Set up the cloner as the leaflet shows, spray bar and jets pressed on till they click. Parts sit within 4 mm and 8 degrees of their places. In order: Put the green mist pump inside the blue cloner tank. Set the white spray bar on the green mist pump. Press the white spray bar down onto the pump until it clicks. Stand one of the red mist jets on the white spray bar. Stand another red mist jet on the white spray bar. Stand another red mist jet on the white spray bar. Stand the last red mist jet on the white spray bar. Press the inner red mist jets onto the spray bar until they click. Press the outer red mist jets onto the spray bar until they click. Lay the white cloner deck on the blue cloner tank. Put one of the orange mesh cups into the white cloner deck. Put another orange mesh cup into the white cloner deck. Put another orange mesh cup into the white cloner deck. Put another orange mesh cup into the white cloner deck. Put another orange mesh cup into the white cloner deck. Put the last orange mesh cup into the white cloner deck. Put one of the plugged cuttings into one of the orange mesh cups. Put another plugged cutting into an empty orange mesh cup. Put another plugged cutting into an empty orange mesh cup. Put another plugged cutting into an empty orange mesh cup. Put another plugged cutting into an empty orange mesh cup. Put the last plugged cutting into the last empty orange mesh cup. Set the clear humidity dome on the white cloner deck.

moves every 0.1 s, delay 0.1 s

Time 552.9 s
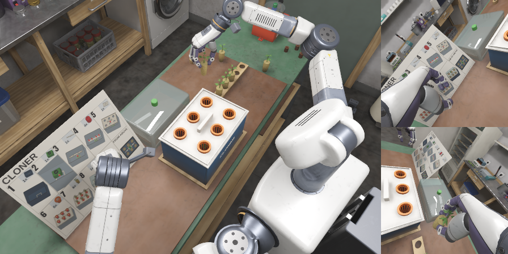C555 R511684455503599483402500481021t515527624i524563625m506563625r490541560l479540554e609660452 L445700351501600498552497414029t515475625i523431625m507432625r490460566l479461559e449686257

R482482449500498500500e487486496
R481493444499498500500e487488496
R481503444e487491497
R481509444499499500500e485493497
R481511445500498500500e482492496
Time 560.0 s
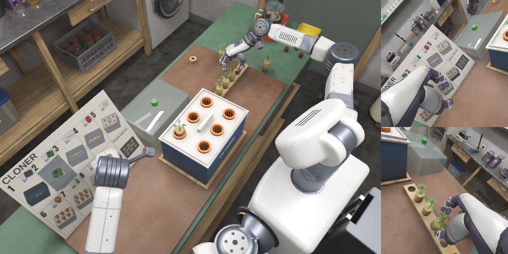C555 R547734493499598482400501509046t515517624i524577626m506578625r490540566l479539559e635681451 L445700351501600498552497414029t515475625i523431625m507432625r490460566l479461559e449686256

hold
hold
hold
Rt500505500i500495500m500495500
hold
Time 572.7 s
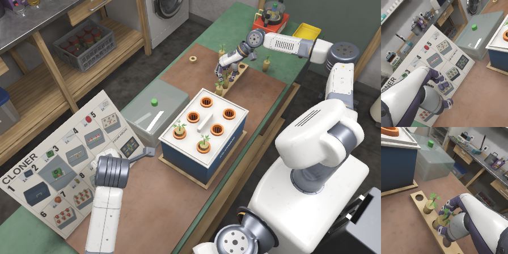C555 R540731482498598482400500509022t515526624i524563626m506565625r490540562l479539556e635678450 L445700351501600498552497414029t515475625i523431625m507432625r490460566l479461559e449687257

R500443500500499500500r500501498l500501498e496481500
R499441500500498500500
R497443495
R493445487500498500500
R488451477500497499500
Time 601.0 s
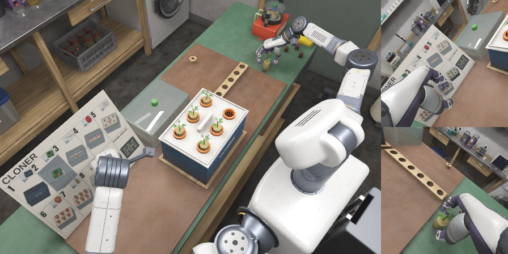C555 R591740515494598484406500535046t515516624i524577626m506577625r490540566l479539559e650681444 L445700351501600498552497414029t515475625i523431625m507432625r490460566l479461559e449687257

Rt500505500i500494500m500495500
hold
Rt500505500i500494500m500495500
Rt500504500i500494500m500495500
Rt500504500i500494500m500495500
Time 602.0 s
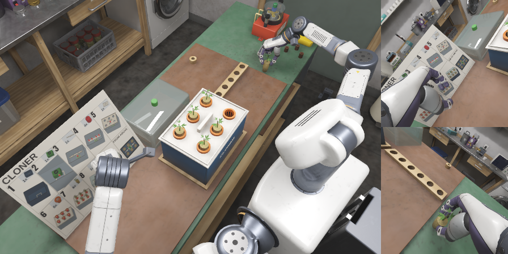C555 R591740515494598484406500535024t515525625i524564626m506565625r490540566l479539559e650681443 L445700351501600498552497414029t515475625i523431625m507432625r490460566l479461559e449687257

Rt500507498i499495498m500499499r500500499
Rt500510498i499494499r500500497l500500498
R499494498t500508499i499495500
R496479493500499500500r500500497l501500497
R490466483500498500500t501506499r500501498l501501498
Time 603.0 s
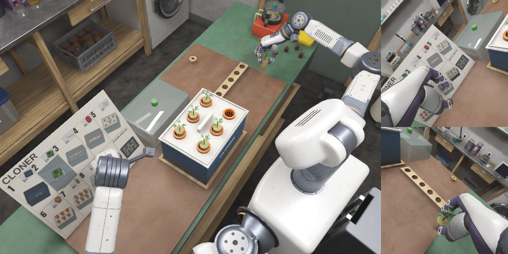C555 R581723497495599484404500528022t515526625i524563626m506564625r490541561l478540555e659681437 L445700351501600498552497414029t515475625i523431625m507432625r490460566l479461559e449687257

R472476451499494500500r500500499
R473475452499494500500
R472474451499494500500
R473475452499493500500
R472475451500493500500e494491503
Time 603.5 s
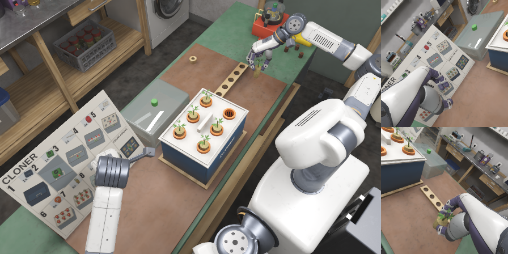C555 R569712476497599483402500519021t515527625i524562626m506563625r490541559l478540554e660680436 L445700351501600498552497414029t515475625i523431625m507432625r490460566l479461559e449687257

R472475452500494500500e493489504
R472475451499494500500e491486506
R473475451499494500500
R472475451499494500500
R472476452500494501500
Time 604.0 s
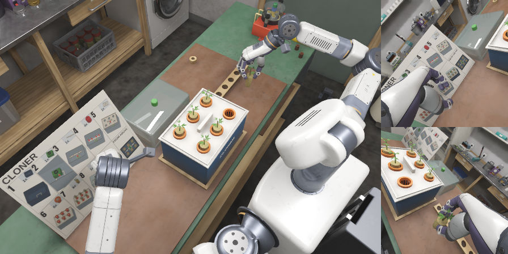C555 R554699450500599483400501507021t515527625i524562626m506563625r490541559l478540554e654673440 L445700351501600498552497414029t515475625i523431625m507432625r490460566l479461559e449687257

R472475452500493501500
R473475452499493500500e475473509
R473476451499494500500
R472478451499494500500
R476489457500495500500
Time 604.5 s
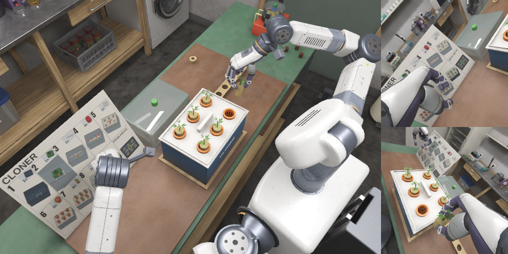C555 R541687426501599483400500497021t515527625i524562626m506563625r490541559l478540554e641661445 L445700351501600498552497414029t515475625i523431625m507432625r490460566l479461559e449687257

R484514471500496500500
R493530487
R499524497
R500509500499500501500
hold
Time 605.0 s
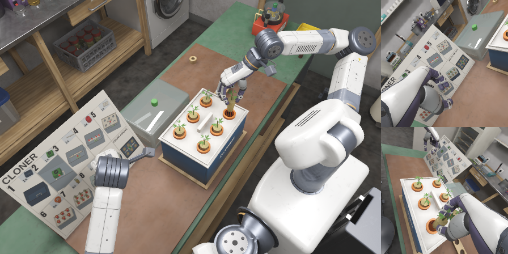C555 R535693416502599483400501492021t515527625i524562626m506563625r490541559l478540554e637660447 L445700351501600498552497414029t515475625i523431625m507432625r490460566l479461559e449687257

hold
hold
hold
R500509500
R500519499t500506499m500499501l501501499e502503500
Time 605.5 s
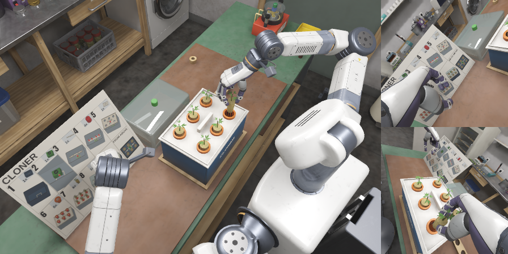C555 R535693416501598483400500492021t515527625i524562626m506563625r490541559l478540554e637661447 L445700351501600498552497414029t515475625i523431625m507432625r490460566l479461559e449687257

R500527498
R500527499
R500524500
R500518500
R500510500
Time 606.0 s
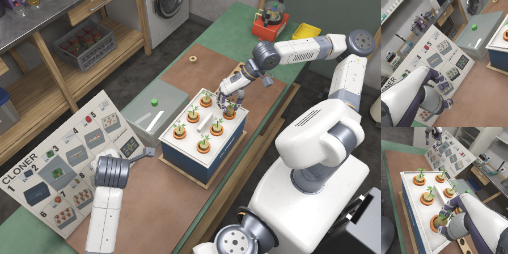C555 R535704416502598482400500492021t515527625i524562626m507563626r490541559l479541553e638664447 L445700351501600498552497414029t515475625i523431625m507432625r490460566l479461559e449687257

hold
hold
hold
Rt501504499i500497499
Rt500501500i500499500
Rt500499500i500501500m500501500
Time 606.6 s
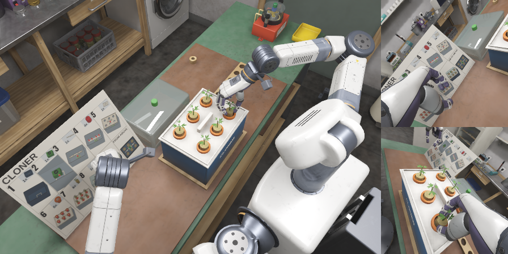C555 R535706416501598483400500492021t515527625i524562626m507563625r490541559l479541553e638664447 L445700351501600498552497414029t515475625i523431625m507432625r490460566l479461559e449687257

Rt500497500i500503500m500504500
Rt500495500i500505500m500506500
Rt500488499i500515499m500516500r500500502l500499502
Rt500492500i500513500m500517501r500498503
Ri500508500m500516501r500498504
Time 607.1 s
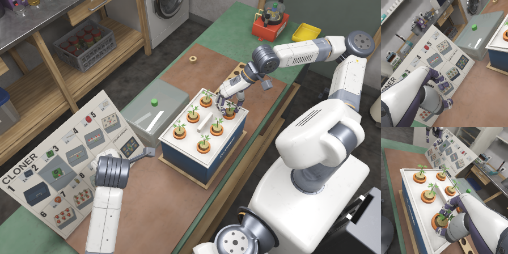C555 R535706416501598483400500492040t514517625i524573625m507573625r490541560l479540554e638665447 L445700351501600498552497414029t515475625i523431625m507432625r490460566l479461559e449687257

Rt501500500m500504500l500500502
Rm500497500r500500502
R500496500m500495500r500500502l500500502
R500481500l500500502
R499463500r500501501
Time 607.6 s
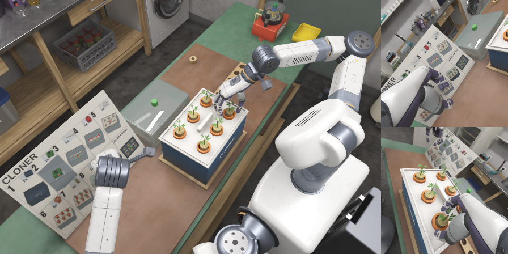C555 R535706416502598482400500492047t515516624i524577626m507579625r490539564l478540557e638664447 L445700351501600498552497414029t515475625i523431625m507432625r490460566l479461559e449687257

R497450501r500501501e493478496
R491449502501500500500l501499501
R474464508502499500500
R456483514503498500500
R444496519503498500500
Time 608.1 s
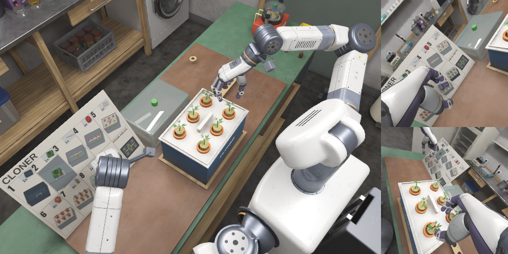C555 R529685418501599484400500491046t515516624i524577626m507578625r490540566l479539559e628654447 L445699351501600498552498414029t515475625i523431625m507432625r490460566l479461559e449686257

R440500520504498501500e447485504
R441501520504498501500e447488501
R443500519504498501500e447491499
R443501519504498501500e446496497
R441501520504498501500e445498494
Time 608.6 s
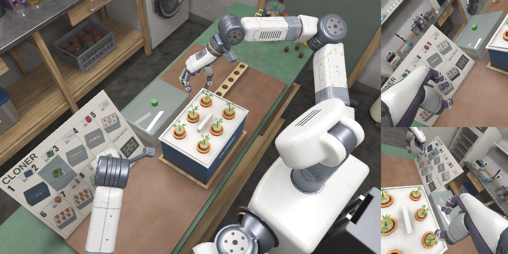C555 R501685428502599490401501488046t515516624i524577626m507578625r490540566l479539559e601648448 L445700351501600498552497414029t515475625i523431625m507432625r490460566l479461559e449686257

R442503520504498501500e445500491
R442505519505498501500
R444511518505498502500
R448519517504498502500
R460534514503499501500
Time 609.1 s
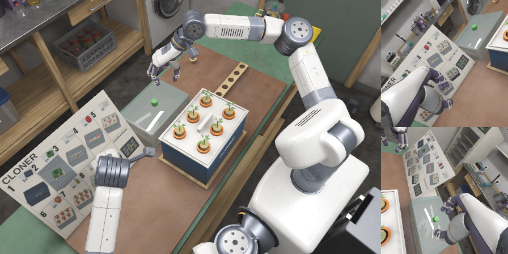C555 R473688437501600497401501484046t515516624i524577626m507578625r490540566l479539559e575652443 L445700351501600498552497414029t515475625i523431625m507432625r490460566l479461559e449687257

R474548510503499501500e478522498
R489558506e492522504
R497556502
R501539500
hold
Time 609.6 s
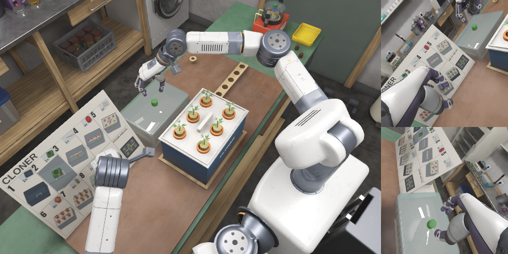C555 R464711440500600500402500482046t515516624i524577626m507578625r490540566l479539559e569663444 L445700351501600498552497414029t515475625i523431625m507432625r490460566l479461559e449687257

R500502500
hold
hold
R500512500t500503500i500498500m500499500
R500522499t500506499i500497499m500497499r500500498l500500498
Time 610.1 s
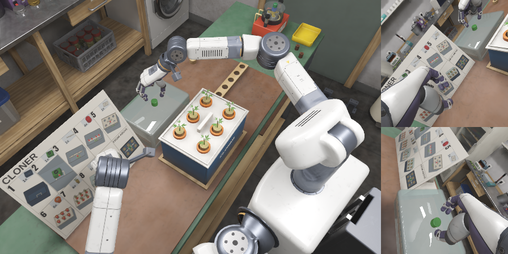C555 R464713440500600500402500482046t515516624i524577626m507578625r490540566l479539559e569663444 L445700351501600498552497414029t515475625i523431625m507432625r490460566l479461559e449687257

R500525499t500502500i500499500m500499500r499500500l500500501
R500516499t500505500i500497500m500497500r500500498l500500499
R500508500t500501500i500499500m500500501r500500501l500500501
Rt500505500i500497500m500497500r500500498l500500499
Rt500498500i500501500m500499500r500500501l500500501
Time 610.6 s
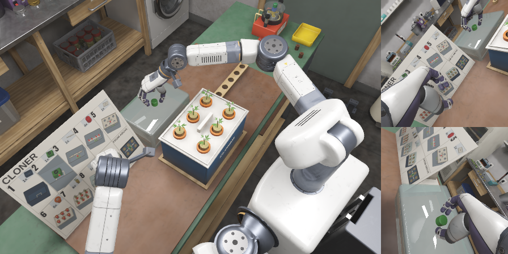C555 R464721440500600500402500482037t515522624i524573625m507575625r490540565l479539559e569667445 L445700351501600498552497414029t515475625i523431625m507432625r490460566l479461559e449687257

hold
Rm500501500
Rt500504500i500495500m500495500
Ri500495500m500495500
Ri500495500m500495500
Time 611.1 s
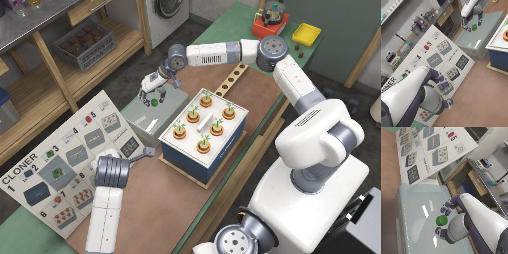C555 R464721440500600500402500482032t515523624i524570625m506570625r490540566l479539559e569667445 L445700351501600498552497414029t515475625i523431625m507432625r490460566l479461559e449687257

Rt500504500i500495500m500495500
Rt500504500i500495500m500495500
Ri500495500m500495500
Rt500504500i500495500m500495500
Rt500499500i500495500m500500499
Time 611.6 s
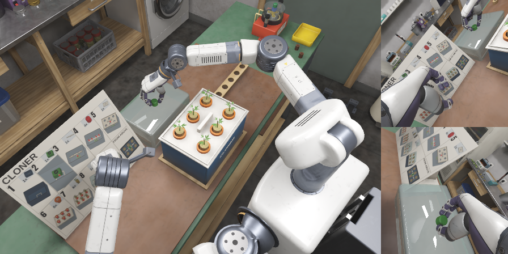C555 R464721440500600500402500482021t515527625i524564626m506564626r490540566l479539559e569667445 L445700351501600498552497414029t515475625i523431625m507432625r490460566l479461559e449687257

Rt500501500i500499500m500499500
Rt500507498i499498499m500497499r500500499l500500499
Rt501513497i499496498m500494498r500500497l501500497
Rt500510498i499497499m500495499
R500490500t500510498i499496499m499495498r500500497l501501497
R500471500r500500497e499483496
R500451500t501510497m500494497l500500498
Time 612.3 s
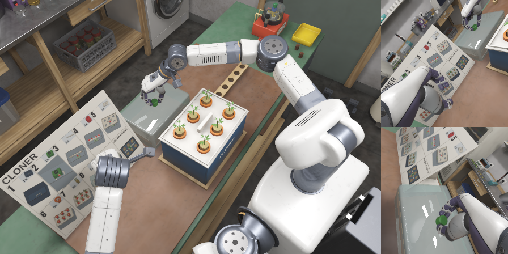C555 R464719440500600500402500482019t515529624i524563625m506563626r490540562l479540556e569665445 L445700351501600498552497414029t515475625i523431625m507432625r490460566l479461559e449687257

R501439498t501512496i499494498r500500497l500500498
R505437496t501513496m500493497l500500498
R509438493r500501497l500501498e506471492
R514441490l500501498e510470493
R519441487e513470493
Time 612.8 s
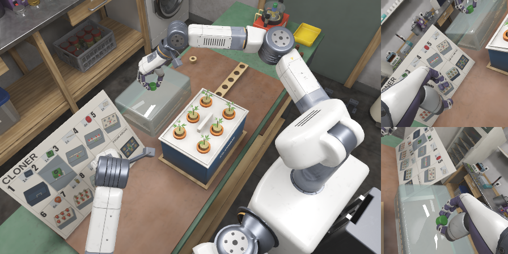C555 R465694439500600500402500482019t515529624i523562625m506563625r490540559l479540553e570655442 L445700351501600498552497414029t515475625i523431625m507432625r490460566l479461559e449687257

R522443485499500499500r499501499l500501499e515474494
R524444484e516474493
R525446483e516474492
R525445482r500501499e516475491
R525446483499500499500e514476489
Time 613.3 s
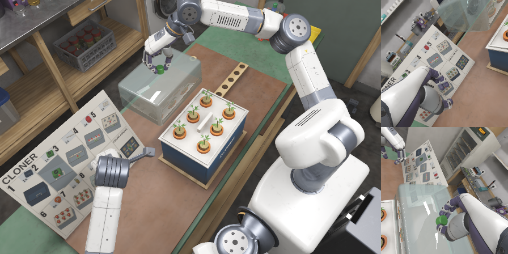C555 R476667432501600499402500482019t515529624i523562625m506563625r490541557l478542551e577641439 L445700351501600498552497414029t515475625i523431625m507432625r490460566l479461559e449687257

R525445483e512477488
R525446483e511477486
R525446483e509478485
R525445483499500500500e507478482
R525445482e505478481
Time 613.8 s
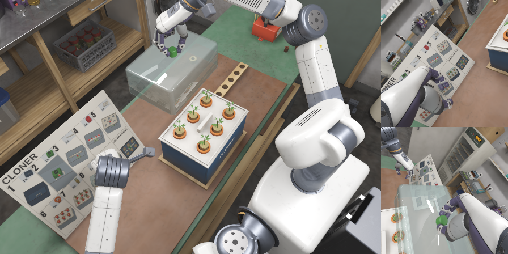C555 R489638423501600498402501483019t515529624i523562625m506563625r490542556l478542551e584628431 L445700351501600498552497414029t515475625i523431625m507432625r490460566l479461559e449687257

R525445482e503478478
R525446482499500499500e500477476
R527448482e500478475
R529450480e501479474
R530469479499499499500e511487486
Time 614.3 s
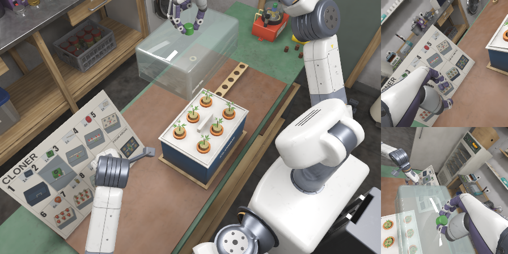C555 R502612414501600496402501483019t515529624i523562625m506563625r490542556l478542551e585617420 L445700351501600498552497414029t515475625i523431625m507432625r490460566l479461559e449686257

R529501480e528500509
R522533486e538513528
R513552495499500500500e536521534
R505561500e529525531
R500563500e523525528
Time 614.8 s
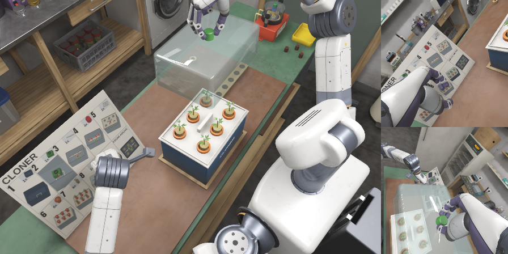C555 R512620407502600495402501482019t515529624i523562625m506563625r490542556l478542551e599622430 L445700351501600498552497414029t515475625i523431625m507432625r490460566l479461559e449687257

R499562498499500499500e519524524
R500561499e517524522
R501562500499500500500e515524519
R501560501e513523517
R500555500e510520514
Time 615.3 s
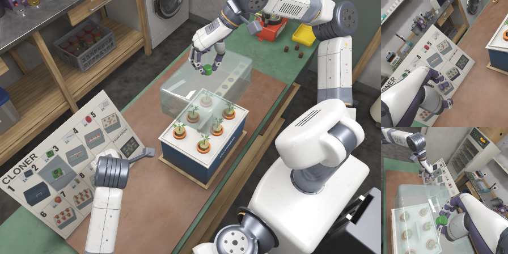C555 R512651406502600494402501482019t515529624i523562625m506563625r490542556l478542551e608634440 L445700351501600498552497414029t515475625i523431625m507432625r490460566l479461559e449687257

R500548500e507517511
R500544499e506515509
R500542500e505515509
R501534500e503512507
R500518500e501506504
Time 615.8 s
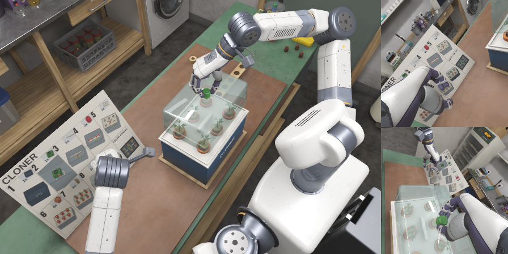C555 R512674406502600494402501482019t515529624i523562625m506563625r490542556l478542551e610641445 L445700351501600498552497414029t515475625i523431625m507432625r490460566l479461559e449687257

Re500501501
R500499499
hold
hold
hold
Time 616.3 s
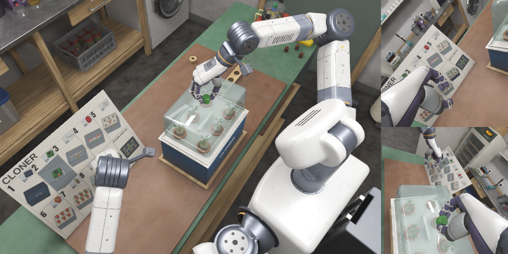C555 R512677406502600494402501482019t515529624i523562625m506563625r490542556l478542551e610642445 L445700351501600498552497414029t515475625i523431625m507432625r490460566l479461559e449686256

R500501500498500500500
R500502499497501501500
R500505500
R500506501
R499505503
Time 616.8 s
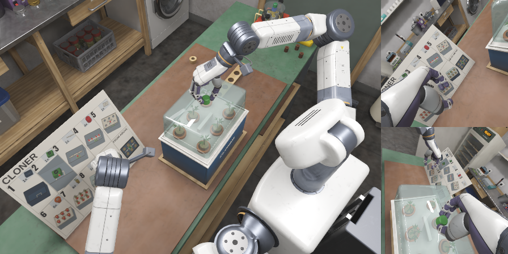C555 R512678406501600491402500483019t515529624i523562625m506563625r490542556l478542551e611643445 L445700351501600498552497414029t515475625i523431625m507432625r490460566l479461559e449686256

R499503505
R500503503501500500500
R501505498503500501500
R502506494504500502500
R502506493505500502500t500513496m500492497r500501499
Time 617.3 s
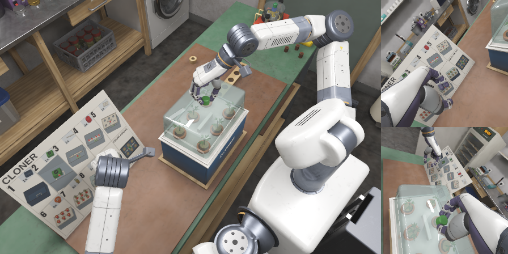C555 R512681407501600494401499483019t515529624i523562625m506563625r490542556l478542551e611644446 L445700351501600498552497414029t515475625i523431625m507432625r490460566l479461559e449686256

R502505495
R501504496
hold
hold
hold
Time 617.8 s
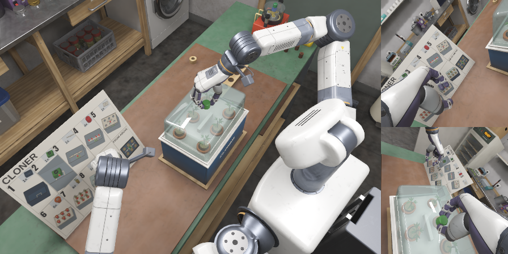C555 R513683405499600497401499483019t515529624i523562625m507563625r490543556l478542551e612643446 L445700351501600498552497414029t515475625i523431625m507432625r490460566l479461559e449686256

R501500500
R502500501
R503500501
R504500502
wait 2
R499501500
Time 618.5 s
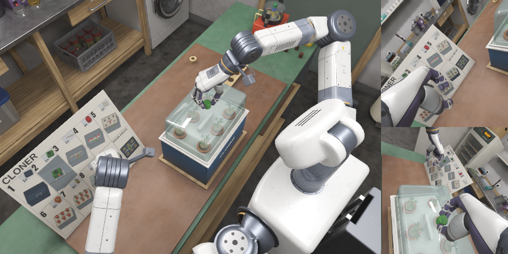C555 R514682405499600497402499483019t515529624i524563625m507563625r490543556l478542551e613644446 L445700351501600498552497414029t515475625i523431625m507432625r490460566l479461559e449686256

R498501500
hold
hold
hold
hold
R500501500t500506499i500497500m500496499
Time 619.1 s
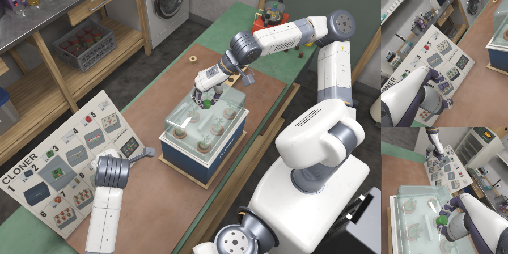C555 R513683405499600497401499483021t516528624i524563626m507564625r490543556l478542551e612644446 L445700351501600498552497414029t515475625i523431625m507432625r490460566l479461559e449686256

Rt501500500i500499500m500499500
Rt500498500i500502500m500502500
Rt500496500i500505500m500504500
Rt500490500i500512500m500512500r500499502l500499501
Rt500478500i500523500m500524500r500498506l500500503
Ri500521500r500498506l500499504
Rr500497504
Rr500499505l501497504
